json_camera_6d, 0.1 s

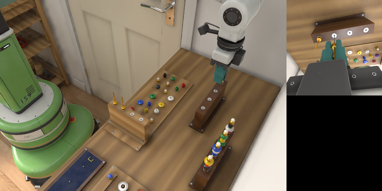R 238 -57 761, 3 66 75, -59 61 -52, 10. Base. Camera 688, -3 -67 -75
{"arm": {"position": [0.238, -0.057, 0.761], "rotation": [0.804, 0.429, -0.413, -0.594, 0.613, -0.521], "gripper": 0.010}, "base": [0.000, 0.000, 0.000]}

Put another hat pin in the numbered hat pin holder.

{"arm": {"position": [0.239, -0.034, 0.788], "rotation": [0.804, 0.428, -0.413, -0.594, 0.614, -0.520], "gripper": 0.000}, "base": [0.000, 0.000, 0.000]}
